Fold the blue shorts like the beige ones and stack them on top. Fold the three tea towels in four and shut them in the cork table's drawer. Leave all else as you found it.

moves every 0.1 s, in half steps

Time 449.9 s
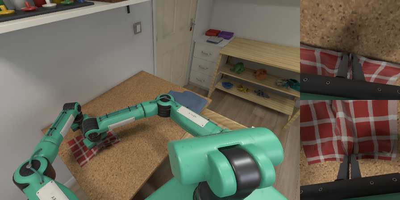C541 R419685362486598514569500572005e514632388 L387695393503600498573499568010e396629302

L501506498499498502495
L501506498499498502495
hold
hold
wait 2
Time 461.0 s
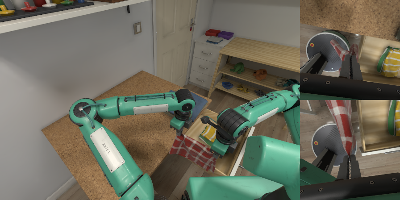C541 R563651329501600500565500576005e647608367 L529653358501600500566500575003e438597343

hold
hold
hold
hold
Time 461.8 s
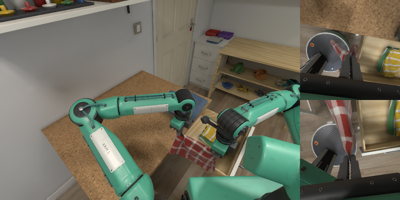C541 R563651329501600500565500576005e647608367 L529653358501600500566500575003e438597343

hold
R503502497 L502500501499500502500
R510516492495500503500 L509516496497500505500
R518532486488500505500 L517532490492500508500
R523540485486500507500 L523538490489500511500
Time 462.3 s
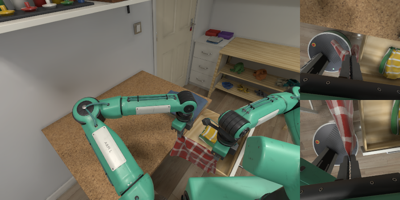C541 R565655328499600496565504576005e650612367 L531656356498600496566504575003e441598346

R523540485485500509500 L523538492489500511500
R522540487485500509500 L520540493491500512500
R519540491486500507500 L518540494491502512500
R516540494486502507500 L515538498489500511500
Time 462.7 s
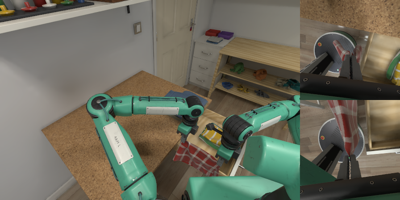C541 R569663326493599486564516575005e659624366 L535665355490599488565516574003e450600353

R514538495486502507500 L512538501489500511500
R513540499488500507500 L511540505491500510500
R510540503490500508500 L509540506491502510500
R509540504490500508500 L508540508491502510500
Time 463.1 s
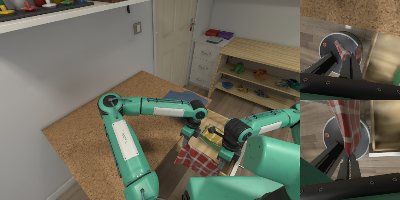C541 R572672326487596477564526573005e667635363 L538673355483597480563526573003e457604358

R511540505490500508500 L508540510491500510500
R513540507490500508500 L510540511492500508500e534518519
R512538509490500508500 L511538511492500508500
R512536509490500508500 L511534513491500510500
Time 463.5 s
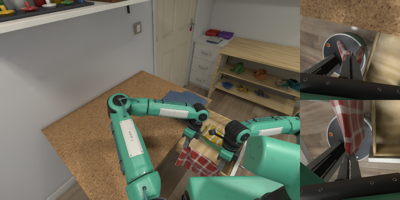C541 R574680328481594470562535570004e675644358 L540682357477594473561535571003e464608362

R513532514490500508500 L512532518491500510500
R518528519492500506500 L517528521492502506500
R523526523495500503500 L520524526495502505500
R526524527497500503500 L523524531
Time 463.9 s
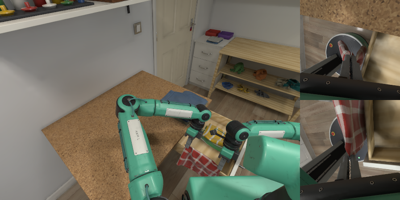C541 R577687332476591465560542568004e682650352 L544688361472590468560543568003e471613366

R529522532497500503500 L528522534499500504500
R532522535496500501500 L530522537497500503500
R532522535496500501500 L530520537497500503500
R532524535 L530522537
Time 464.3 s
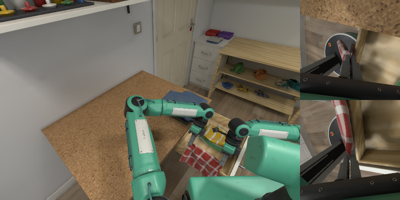C541 R584691339474589462559545567004e689652346 L550693368470589465558545567003e480617369

R532524535 L530524537
R532524535 L530524537
R532526535 L530526537
R532528535 L530526537
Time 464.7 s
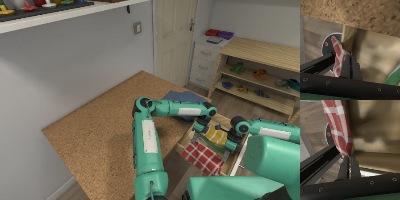C541 R590696346474589462559546567004e694654341 L556697375470589465558546567003e488622371

R530526535 L528526536
R529526532 L526526534
R529526532 L525524531
R527526530 L525524529
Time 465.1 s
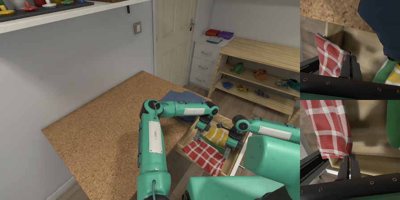C541 R597702354474589462559546567004e697655338 L563704383470589466558546567003e497627372

R527526530 L523524529e543518501
R525526529e501504496 L521524528e542518499
R524526527e505498495 L520524526e540522498
R522524525e506502493 L519524524500500500500e536524497
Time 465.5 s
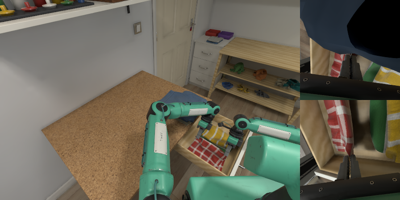C541 R602708360474589462559546567004e698655336 L569710390470589466558546567003e505631372

R521524522e503504495 L517520521
R518524519 L516520519
R516522519 L512520516
R510514511 L508512508
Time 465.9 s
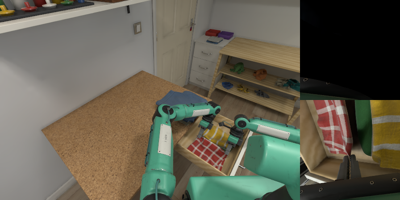C541 R606713364474589462559546567004e699656335 L572714394470589465558546567003e512635371

hold
hold
hold
R501506498500500500500 L498506499
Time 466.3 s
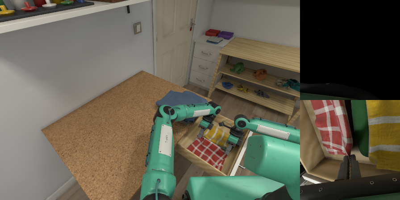C541 R607714365475589462559545567004e699656335 L573715394470589466558546567003e512636371

R499512498 L496514499
R499516498 L497516497
R499514498 L497514497
R499508498
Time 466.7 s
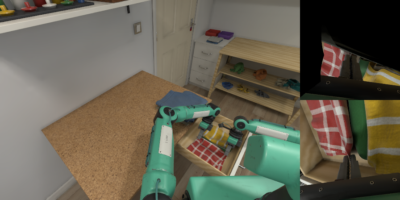C541 R606717365474589462559545567004e699658335 L573718394470589466558546567003e513638371

R499502498
L498498499
hold
R499498498500500500506 L497498497500500500508
R494498492 L493498494
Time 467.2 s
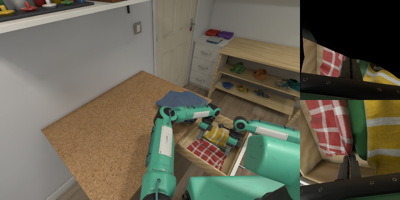C541 R606717365474589462559545567004e698658335 L573719394470589466558546567003e512638371

R491496487500500500513 L490496489500500500517
R490494489 L490494489
R492494492500500500511 L492494492501500498510
R495492497 L495494495
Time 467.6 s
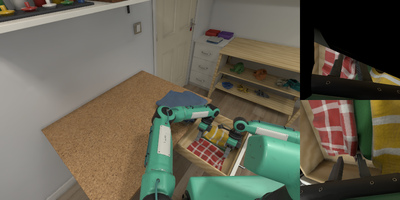C541 R605717363474589462559546567032e698658335 L571718393470589466558546567031e510637371

R498490499 L499490498
R503484505 L503482503
R508474510 L508474508500500500503
R509464513 L511464511
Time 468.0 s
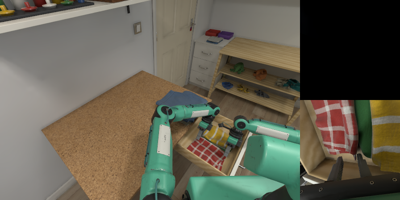C541 R606714364474589462559546567032e699657335 L572715394470589466559545567034e510636371

R509456513502500499503 L510456511e515476498
R506450508510500494500 L506450508510502494500
R503446505520500487500 L503444505520502487500
R501438502523502483500 L501436502523500483500
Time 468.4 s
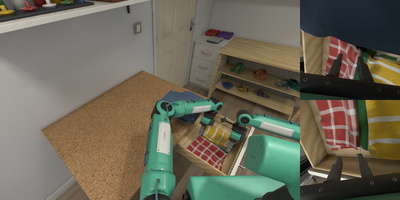C541 R607704366478592469561538570035e700652336 L574705396474593472561538570034e508628371

R502430501523502483500 L499426502523500483500
R504422499523500483500 L502418499521500483500e454438494
R503414497523500483500e496450515 L501410496521500483500
R500406494523500483500e493442519 L499400496523500483500
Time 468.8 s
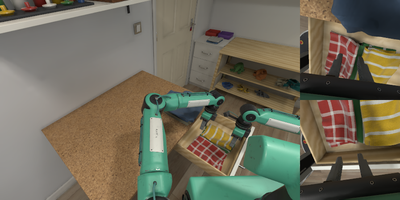C541 R608687367489598486565518574035e699642338 L575688396486598488565518574034e497614370

R498406493521500485500 L497402495521500485500
R498440493513500491500 L495438495513502491500
L499476498
R500500500 L500498500501500498500
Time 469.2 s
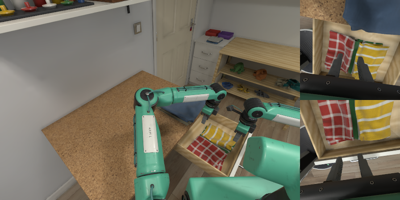C541 R608674366496600496566505575035e698635340 L574674395493600499566505575034e491606368

hold
L497500497
hold
hold
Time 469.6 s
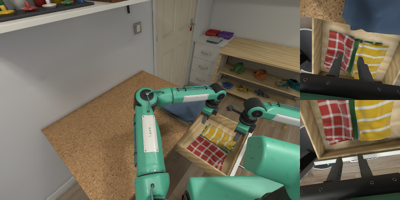C541 R608674366496600496566506575035e698635341 L574674395494600499566505575034e490606368

L498500499
R496498499 L496500501
hold
hold
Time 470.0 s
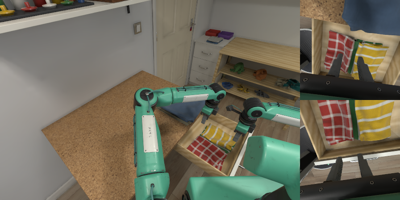C541 R608674366496600496566506575035e698635341 L574674396494600499566505575034e490607368

hold
R515500490499514504500 L491494494500504500504
R529500483497528505500 L484490492500506500507
R537500479496534507500 L480488489502508501500
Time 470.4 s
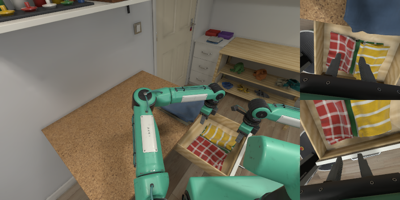C541 R612675364493600495575509566035e701635337 L572673395494600499568505573041e488606368

R534500480496532509500 L481488487502508499500
R534502482494532509500 L477486484502508499500
R534502482494532509500 L475486483501508498505
R531502483494532507500 L474486481500508500500
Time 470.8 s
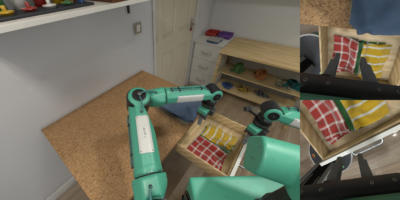C541 R620675360485599494588517545035e710636325 L567671392495600500573503569046e483605366

R529504483496534507500 L475486479502506501503
R529506483496534507500 L473486476502506499500
R529506485494532509500 L471486476501508498500
R526506486494532509500 L470484473500508500500
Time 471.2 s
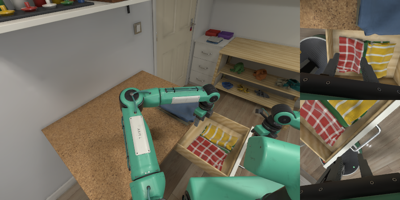C541 R627677357477597494595524522035e716636312 L562668387496600502576502565049e476603365

R526508486496532507500 L470484473502508501505e470486488
R526508486496532507500 L470486471502508499500e468486487
R524508488496532509500 L469486469501508498503
R523510490494534509500 L467484469500508500500
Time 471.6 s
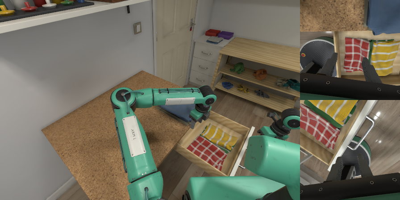C541 R632679355471596497596529501035e721635300 L557666382496600503580501561057e468600362

R521510489494534507500 L467484469500508500500
R521510489496532507500 L469484467502508499500
R521512489496530509500 L468484465502508499506
R519516492500526515500 L467482462500510500500
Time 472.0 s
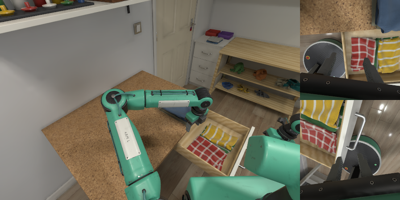C541 R638682353464593502590536474035e724634288 L549662374497600505584500555063e461599358

R516520494506524518500 L465482462499512502504
R514528495507522520500 L461482459501512502500
R514534495508520523500 L458482454502514501505
R514540495508520523500 L457482451502514501500
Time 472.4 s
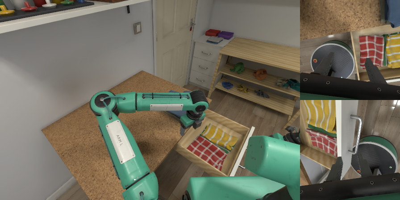C541 R641689352450586513578551463035e725630273 L541658365497600506589500546072e452598353

R511544497508520523500 L453480450501514502503e457488468
R511550497508520523500 L452478448501514502500e456488464
R511554499508520523500 L452480446500514500504e452494461
R511556499508520523500 L451480444500514500500
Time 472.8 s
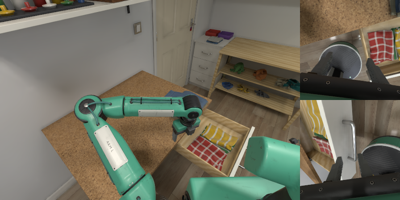C541 R644701352439575526561565456035e724627264 L531654353497600508593499537079e442596345

R511554499507520520500 L452480446501512502500
R506532500505512512500 L470488465
R502510499 L489496487500502500500
hold
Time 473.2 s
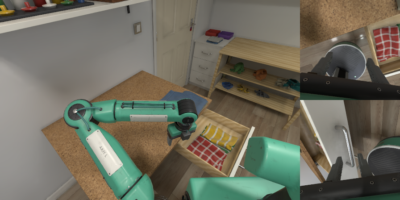C541 R645707352436569533553571454035e724627263 L526652348497600509595500532079e436595340

hold
hold
hold
R482512504
R467526508
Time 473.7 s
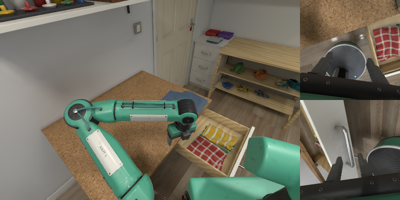C541 R644708352436569533553571454035e724627264 L526652347497600509595500532079e436595340

R464532511
R468528510
R471526509
R475522510
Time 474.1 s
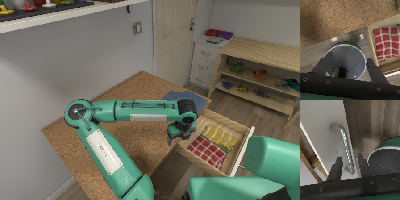C541 R637715355436569533553571454035e725632273 L526652348497600509595500532079e436595340

R481518509
R486514505
R491506502
hold
